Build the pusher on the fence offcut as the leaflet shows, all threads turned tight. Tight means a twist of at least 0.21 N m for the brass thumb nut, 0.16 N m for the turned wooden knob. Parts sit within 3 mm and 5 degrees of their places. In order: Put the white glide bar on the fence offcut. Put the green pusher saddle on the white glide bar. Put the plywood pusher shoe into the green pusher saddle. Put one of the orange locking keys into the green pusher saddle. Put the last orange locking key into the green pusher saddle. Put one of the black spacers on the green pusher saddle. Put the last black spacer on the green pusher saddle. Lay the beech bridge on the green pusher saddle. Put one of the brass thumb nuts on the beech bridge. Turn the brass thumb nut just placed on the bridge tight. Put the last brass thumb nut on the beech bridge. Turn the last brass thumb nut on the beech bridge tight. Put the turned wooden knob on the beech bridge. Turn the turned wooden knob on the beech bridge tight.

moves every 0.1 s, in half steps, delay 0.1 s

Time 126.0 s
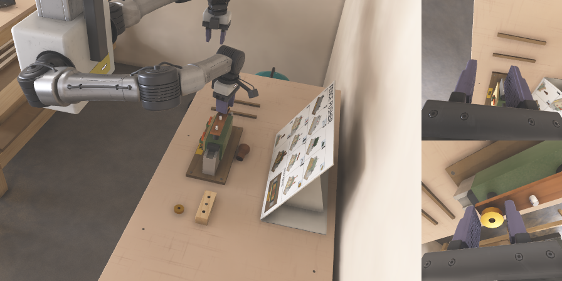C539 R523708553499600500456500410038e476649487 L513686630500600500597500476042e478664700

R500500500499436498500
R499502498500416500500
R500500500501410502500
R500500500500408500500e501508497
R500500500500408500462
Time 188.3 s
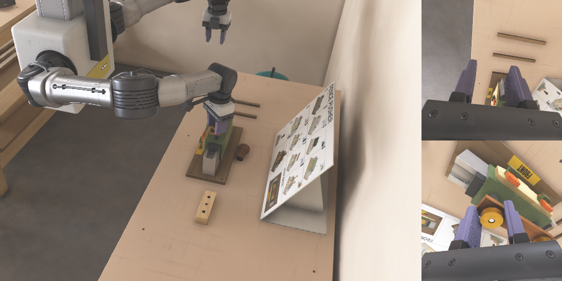C539 R516709527500600500430500572035e464644466 L513686630500600500597500476042e478664700

R500500500500384500500e503516497
R500500500500382500500
R500500500500382500500
R500500500500384500500e503516497
R500500500500384500500
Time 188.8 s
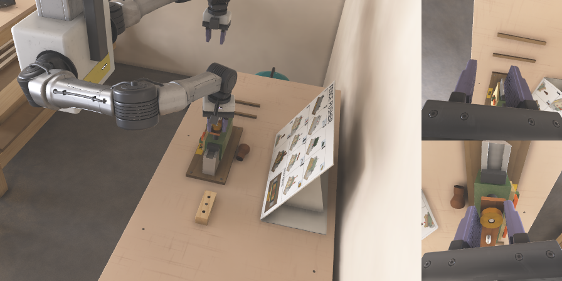C539 R516709527500600500403500475035e465648465 L513686630500600500597500476042e478664700

R500500500500384500500
R500502500500384500500e500514496
R500500500500382500500
R500500500500382500500
R500500500500384500500
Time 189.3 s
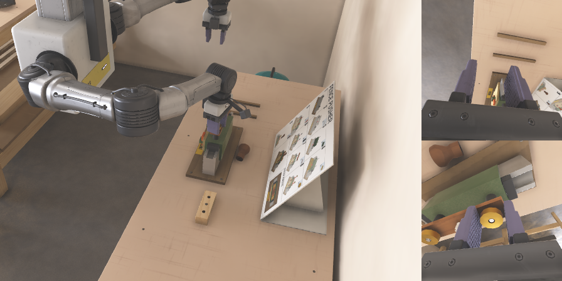C539 R516709527500600500463500407035e465651464 L513686630500600500597500476042e478664700

R500500500500384500500e502508499
R500500500500400500500
R500500500500442500500
hold
hold
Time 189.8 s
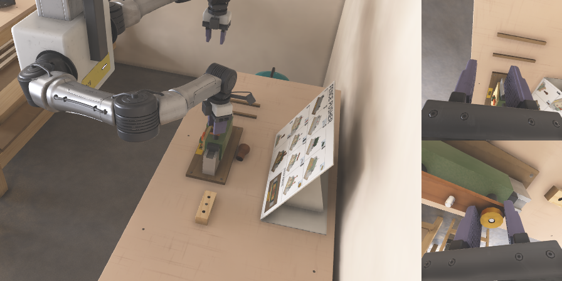C539 R516709527500600500538500408035e465654463 L513686630500600500597500476042e478664700

R500500500500500500465
hold
hold
hold
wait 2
R500500500500518500500
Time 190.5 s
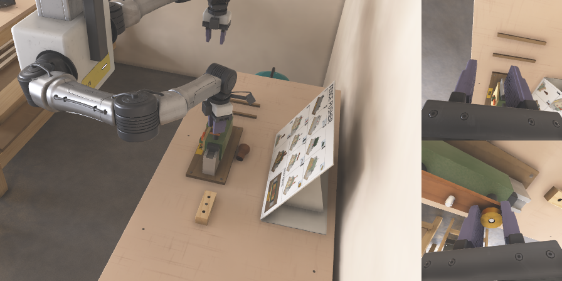C539 R516709527500600500538500408027e465654463 L513686630500600500597500476042e478664700

R500500500500560500500
R500500500500598500500
R500500500500614500500e500484504
R500500500500616500500
R500500500500618500500
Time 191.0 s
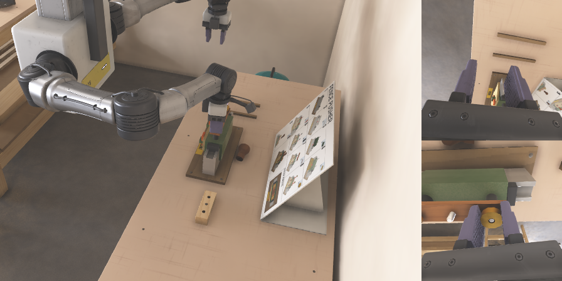C539 R516709527500600500471500404027e465652464 L513686630500600500597500476042e478664700

R500500500500618500500e497482503
R500500500500616500500
R500500500500616500500
R500500500500618500500
R500500500500618500500e498482505
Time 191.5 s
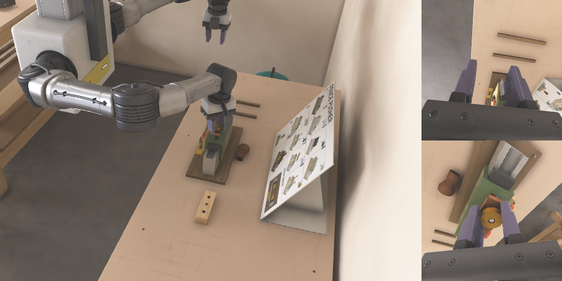C539 R516709527500600500403500477027e465648465 L513686630500600500597500476042e478664700

R500500500500618500500
R499500498500618500500
R499500498500616500500e497476508
R499500498500616500500
R500500500500618500500
